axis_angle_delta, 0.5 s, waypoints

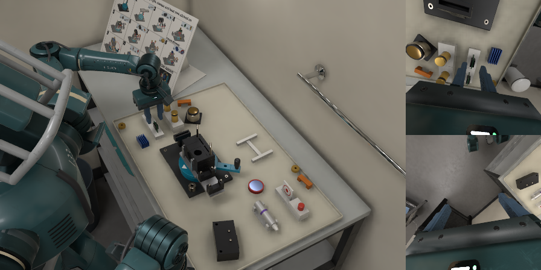R 371 -189 1168, 0 0 -100, 0 100 0, 110. L 186 509 930, 0 1 -100, -82 -57 0, 30. Base. Camera 469 -504 1935, -8 69 -72, 99 12 0

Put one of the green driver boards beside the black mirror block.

right position: 0.0 0.0 0.0
left position: 0.1 0.2 -3.8; rotation: -0.79 -0.62 0.01 0.9
base: 0.0 0.0 0.0
